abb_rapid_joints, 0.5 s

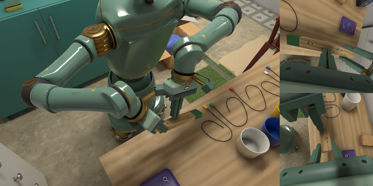R joints 115 68 -78 108 -95 89 101, 554 -255 121, 25 51 -82, 96 0 30, 31. L joints 129 -10 -91 70 121 -86 105, 549 -187 122, 28 -31 -91, -9 -95 30, 2. Torso joints 147. Camera 763 -489 699, -48 36 -80, 59 81 0
T_ROB_R: MoveAbsJ [115.5,68.2,-77.5,108.1,-94.7,88.6,100.7], vmax, fine, tool0;
T_ROB_R: g_MoveTo 31.4;
T_ROB_L: MoveAbsJ [129.2,-10.3,-90.5,70.4,121.3,-85.6,105.3], vmax, fine, tool0;
T_ROB_L: g_MoveTo 2.5;
Set_torso [147.0];

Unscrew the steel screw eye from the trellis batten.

T_ROB_R: MoveAbsJ [115.4,68.3,-77.4,108.0,-94.4,88.6,100.7], vmax, fine, tool0;
T_ROB_R: g_MoveTo 21.5;
T_ROB_L: MoveAbsJ [128.4,-10.3,-89.6,70.6,120.1,-86.6,99.1], vmax, fine, tool0;
T_ROB_L: g_MoveTo 22.5;
